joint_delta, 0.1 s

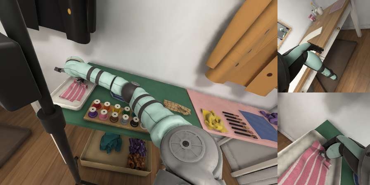R joints 74 48 -43 60 60 -94 112, 738 -369 28, 12 8 -99, 53 -85 0, 0, tips 15 38 103, 18 51 104, 4 47 106. L joints 90 63 -56 95 87 -97 90, 666 221 168, 0 0 -100, -99 -16 0, 81, tips 13 10 103, 18 -89 104, 3 -89 105. Torso joints 113. Base. Head -55 30. Camera 212 -74 501, 31 -71 -63, -78 -57 26

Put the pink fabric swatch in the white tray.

R502496499491497502501500t501518491i500491497m500491495 B500500500
